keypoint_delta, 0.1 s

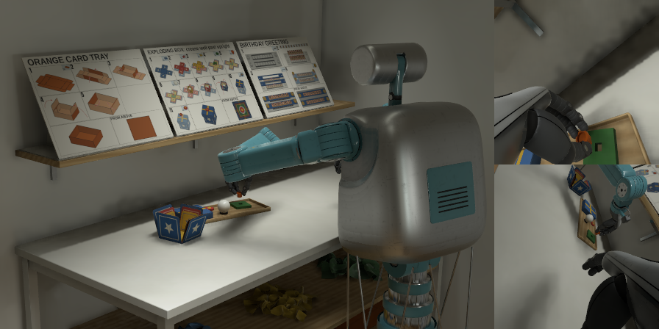R 392 616 2451, 3 98 18, -99 5 -14, 96, tips 15 -27 114, 21 121 115, 4 121 115. L -19 681 2412, -3 100 2, 85 3 -52, 14, tips 15 -32 124, 24 -61 125, 6 -62 125. Base. Camera 740, 0 24 97, 100 -1 0

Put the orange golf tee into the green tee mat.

R500500500t499499500i500500500m500500500 L505502498480500510504500497t501488496i499507498m499505498 B500500500
